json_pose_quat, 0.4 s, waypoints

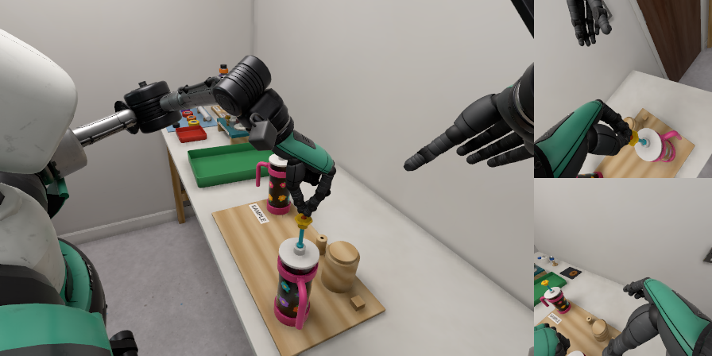R 542 -218 430, 1 58 -82, 100 -2 -1, 96, tips 15 -12 123, 21 106 124, 4 106 125, -13 107 122, -28 104 102. L 449 -83 294, 0 1 -100, -87 50 1, 0, tips 15 -43 124, 23 -50 125, 7 -50 125, -10 -42 56, -22 -42 51. Camera 156 -356 593, 52 67 -53, 81 -59 4
{"right": {"position": [0.542, -0.218, 0.430], "rotation": [0.213, -0.681, -0.668, -0.214], "gripper": 0.096, "thumb": [0.015, -0.012, 0.123], "index": [0.021, 0.106, 0.124], "middle": [0.004, 0.106, 0.125], "ring": [-0.013, 0.107, 0.122], "little": [-0.028, 0.104, 0.102]}, "left": {"position": [0.449, -0.083, 0.294], "rotation": [0.005, -0.499, 0.866, 0.006], "gripper": 0.000, "thumb": [0.015, -0.043, 0.124], "index": [0.023, -0.050, 0.125], "middle": [0.007, -0.050, 0.125], "ring": [-0.010, -0.042, 0.056], "little": [-0.022, -0.042, 0.051]}}

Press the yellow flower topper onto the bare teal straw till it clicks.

{"right": {"position": [0.541, -0.218, 0.431]}, "left": {"position": [0.449, -0.084, 0.300], "thumb": [0.017, -0.058, 0.118], "index": [0.022, -0.042, 0.122], "middle": [0.006, -0.043, 0.122], "ring": [-0.010, -0.043, 0.056], "little": [-0.021, -0.041, 0.052]}}
